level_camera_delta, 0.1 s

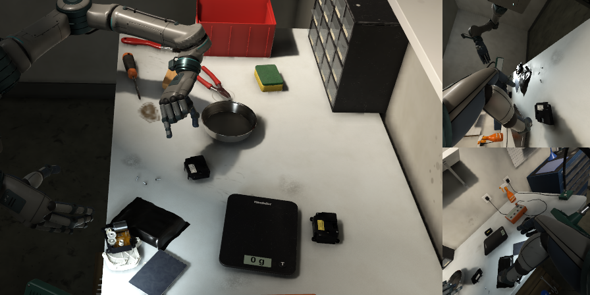R -206 878 829, 59 43 68, 66 23 -72, 93, tips 15 -10 122, 21 103 119, 4 105 123, -13 105 119, -28 101 98. L -13 1030 1207, 34 80 -50, 66 18 73, 49, tips 15 -1 122, 15 -94 121, 6 -37 87, -8 -31 78, -18 -32 70. Camera 1141, 5 67 74, 100 -8 0

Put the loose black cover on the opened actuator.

R500500500 L510512495502517493501t500500500i500500500m500500500r500501499l500500500
